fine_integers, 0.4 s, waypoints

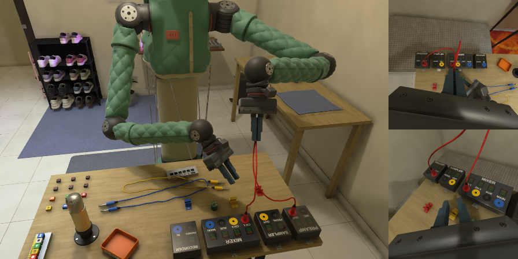R 837 100 147, 54 49 -68, 67 -74 0, 20. L 861 149 342, 52 -10 -85, -20 -98 0, 3. Base. Camera 1482 -157 817, -82 14 -56, 17 99 1
83695,10013,14671,-24741,-9491,-10708,1993,86059,14912,34235,29546,-2983,8479,282,0,0,0

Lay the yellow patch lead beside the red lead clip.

79488,12652,13697,-25451,-9650,-9661,893,83080,17792,28628,28058,-7074,8002,29,-2,-4,5
